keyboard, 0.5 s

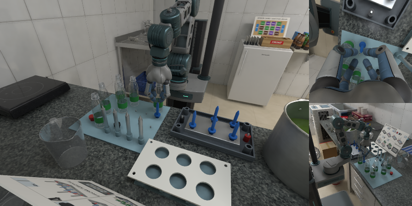R 20 354 600, -1 99 11, -78 6 -62, 28, tips 0 -23 157, 23 0 157, 0 24 158, -23 0 158. Base. Camera 484, 1 55 84, 100 -1 0

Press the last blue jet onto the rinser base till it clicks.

> a1 f7
